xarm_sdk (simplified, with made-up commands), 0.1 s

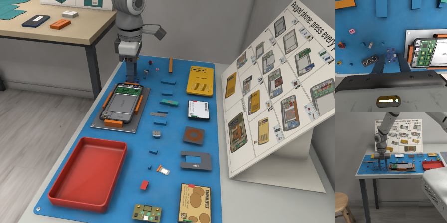R 525 337 21, -1 -1 -100, -25 -97 1, 35. Camera 502 -311 407, 17 75 -64, 98 -18 5
arm.set_servo_cartesian([524.6, 336.5, 20.7, 179.4, 0.2, -14.2])
arm.set_gripper_position(271)

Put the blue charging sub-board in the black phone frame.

arm.set_servo_cartesian([523.9, 336.1, 17.4, 179.4, 0.2, -13.7])
